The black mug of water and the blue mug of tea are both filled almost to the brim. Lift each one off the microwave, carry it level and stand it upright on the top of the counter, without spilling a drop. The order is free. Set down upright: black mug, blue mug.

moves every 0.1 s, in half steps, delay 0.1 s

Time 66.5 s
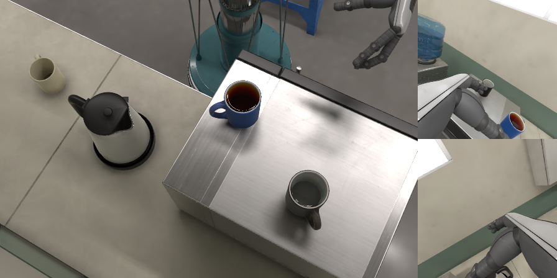C570 R401681416549539422414511451096t515488623i521606624m504606625e386721504 L552697369412545483475486596096t515512623i521394624m504394625e596736437

hold
L500502492
L498504476500498497500
L492510451501496493500
L484522424503496489500
L468538417502494486500
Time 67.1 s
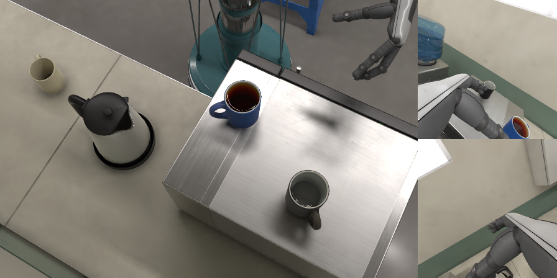C570 R401681416549539422414511451096t515488623i521606624m504606625e386721504 L551699361414548483473486595096t515512623i521394624m504394625e596734435

L449554423502492486500
L429560447502492483500
L416560470502490480500
L411548495504488473500
L413532516505486469500
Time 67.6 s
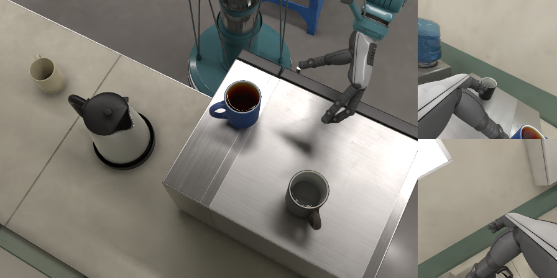C570 R401681416549539422413511451096t515488623i521606624m504606625e386721504 L535714347424562479464488593096t515512623i521394624m504394625e593730427

L420518532506486467500
L426510537506486467500
L432508537505486469500
L439512533505488472500
L451518522505490477500
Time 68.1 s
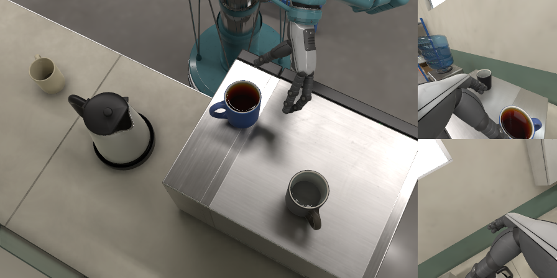C570 R401681416549539422413511451096t515488623i521606624m504606625e386721504 L514719355452583473449498586096t515512623i521394624m504394625e577725411

L465522511502494486500
L480518503
L494510500
L500504500
hold
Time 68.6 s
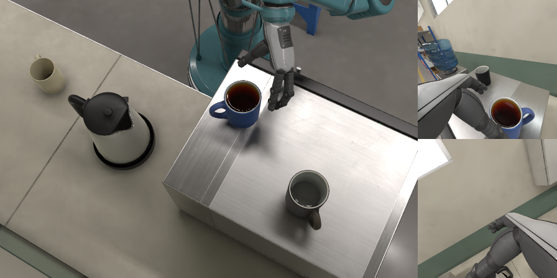C570 R401681416549539422414511451096t515488623i521606624m504606625e386721504 L510723357458586473447500585096t515512623i521394624m504394625e572726410

hold
L496506499
L491516495
L481530491
L473546485
L471548484
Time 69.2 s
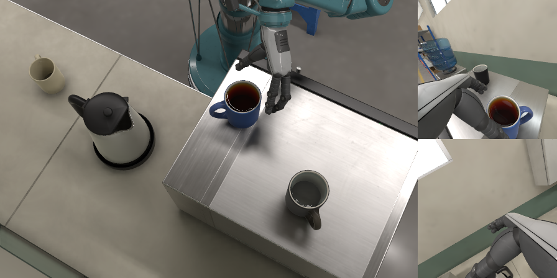C570 R401681416549539422414511451096t515488623i521606624m504606625e386721504 L507727355458586473447500585096t515512623i521394624m504394625e570728411

L478540488500500500500
L486528492
L489522495
L493514496
L497506497
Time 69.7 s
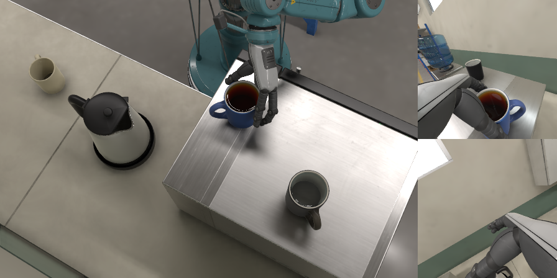C570 R401681416549539422414511451096t515488623i521606624m504606625e386721504 L502736353458587474447500585096t515512623i521394624m504394625e568731412

hold
hold
Li500503501m500503500
Li500508501m500509500
Li500511501m500512500
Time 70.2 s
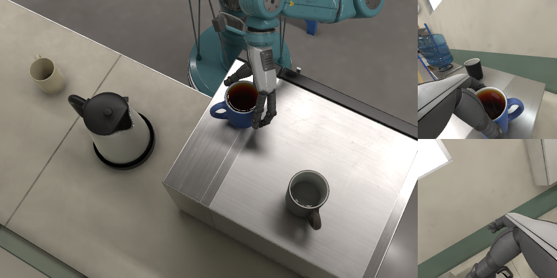C570 R401681416549539422414511451096t515488623i521606624m504606625e386721504 L502737352458587473447500585096t515512623i521395624m504394625e567731413

Li500512500m500512500
Li500511500m500512500
Lt500498501i500499500m499500500
Lt500485504i500505501m500502500
Lt501469504i500515500m500507499
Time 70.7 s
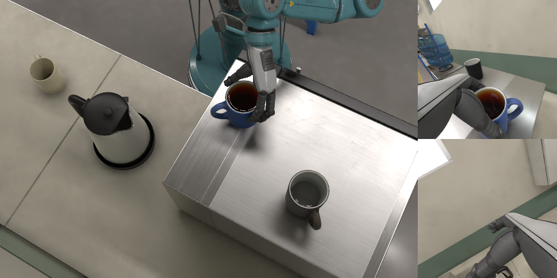C570 R401681416549539422414511451096t515488623i521606624m504606625e386721504 L502737352458587473447500585086t515512623i521410626m504410625e568731413

Lt501455502i499526498m501514499
Li499526497m500514498
Lt501466500i499527498m500515498
L501498499m500516498
L499494499
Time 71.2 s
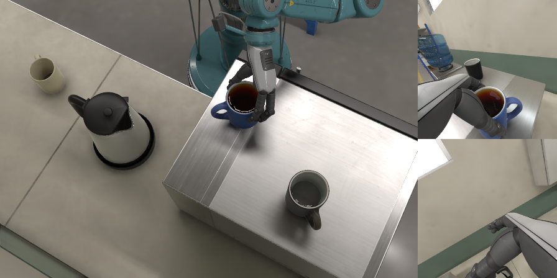C570 R401681416549539422414511451096t515488623i521606624m504606625e386721504 L502736352458587473447500585072t515498626i521411626m504409625e567731413

L496488502500502500500
L492482503
L490478504500502500500
L490478507500502500500
L492474506500504500500
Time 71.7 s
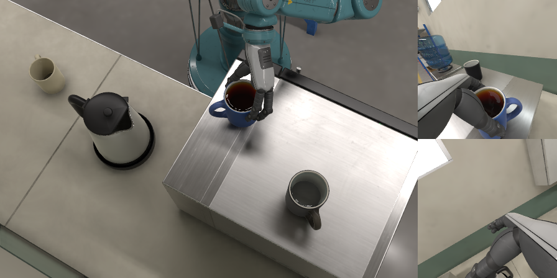C570 R401681416549539422414511451096t515488623i521606624m504606625e386721504 L500734353458587474448500585072t514498626i521411626m503409625e566730411

L492478506
L493484504500502500500
L493490504
hold
Lt503469500
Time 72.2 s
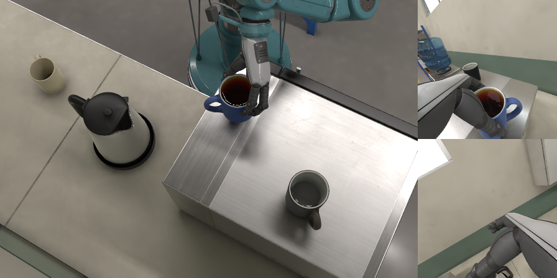C570 R401681416549539422414511451096t515488623i521606624m504606625e386721504 L498730354457587475450500586072t514498626i521411626m503409625e563729410

hold
hold
hold
hold
hold
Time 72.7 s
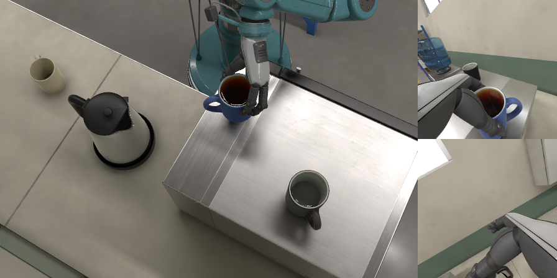C570 R401681416549539422414511451096t515488623i521606624m504606625e386721504 L498730354457587475450500586072t515498626i521411626m503409625e563729410

hold
L499496501500502500500
L496494504
L490490507500502500500
L483488509500504500500
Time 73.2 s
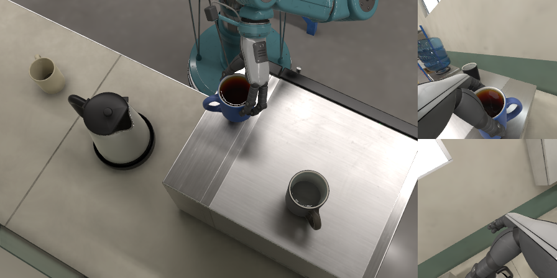C570 R401681416549539422414511451096t515488623i521606624m504606625e386721504 L498730354457587475450500587072t515497626i521411626m503409625e563729410

L473486513500508500500
L462482519500510500500e479492491
L451480525500512500500e470492491
L444482530500514500500e463494492
L440486534500514500500e460498495
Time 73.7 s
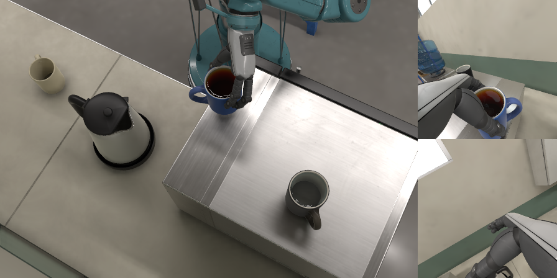C570 R401681416549539422414511451096t515488623i521606624m504606625e386721504 L489727358455587479457500590072t515497626i521411626m503409625e557728408

L439492535500514500500e458500498
L440504537500514500500e463506504
L443516540500514500500e469510509
L449532539500512500500e478518515
L454546539499512501500e486524520
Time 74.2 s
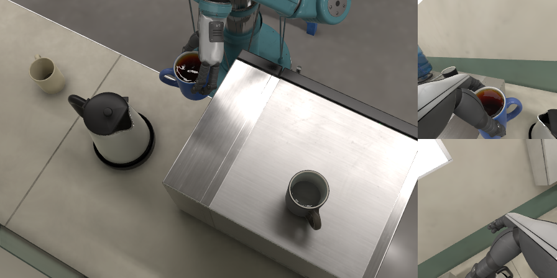C570 R401681416549539422413511451096t515488623i521606624m504606625e386721504 L473728368453587485469500595072t515497626i521411626m503409625e547728409

L459560541501514501500e495528526
L460568542501514501500e501530528
L461578543500512500500e501532531
L461584543500512500500e502532532
L460586542500514500500e501530531
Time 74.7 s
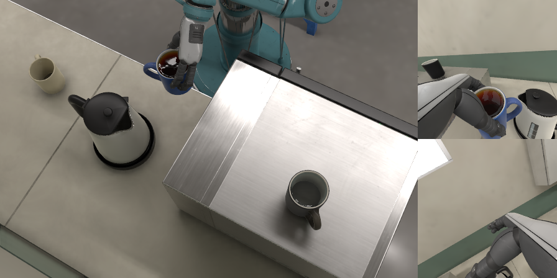C570 R401681416549539422414511451096t515488623i521606624m504606625e386721504 L461745379451587490480500598072t515497626i521411626m503409625e545736416

L460584542500516500500e498526531
L457584542500516500500e492524531
L454584539501514501500t502470500i499528497e487520529
L451584539501514501500e479518527
L453582535499516501500e475514526
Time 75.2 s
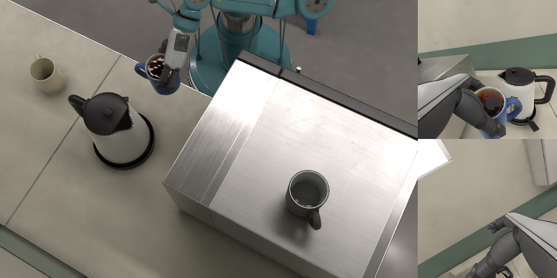C570 R401681416549539422413511451096t515488623i521606624m504606625e386721504 L448771391450587498495499600072t515497626i521411626m503410625e542744425

L456580532499514501500e474512525
L460578525500512500500e469508523
L467574521500510500500e471506522
L474570516500508500500e474506519
L483562512e478504518
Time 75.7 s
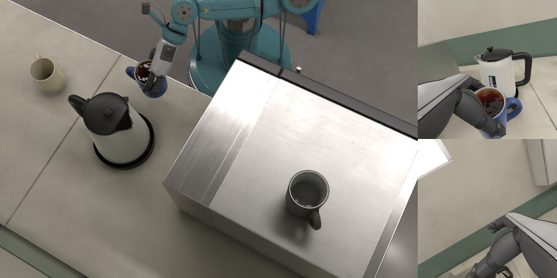C570 R401681416549539422413511451096t515488623i521606624m504606625e386721504 L438791398451587503506500600072t515497626i521411626m503410625e536746431

L490554507500502500500
L494542503
L499534501500502500500
L500524500
L501518499
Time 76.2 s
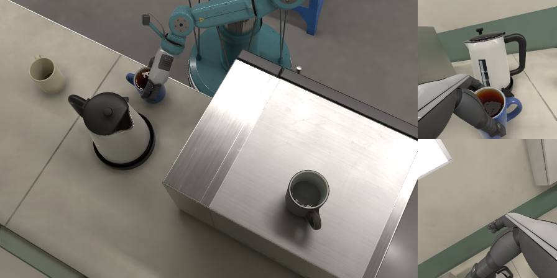C570 R401681416549539422414511451096t515488623i521606624m504606625e386721504 L435806400451587504509500600072t515497626i521411626m503410625e531747435

L500512500t501471500
L500508500
L501506501
L503508500
L501508499
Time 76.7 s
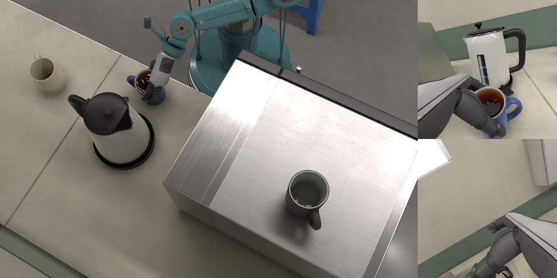C570 R401681416549539422414511451096t515488623i521606624m504606625e386721504 L435809400450587504509500600072t515498626i521412626m503410625e530747436

hold
hold
Li499527498m501514499
hold
hold
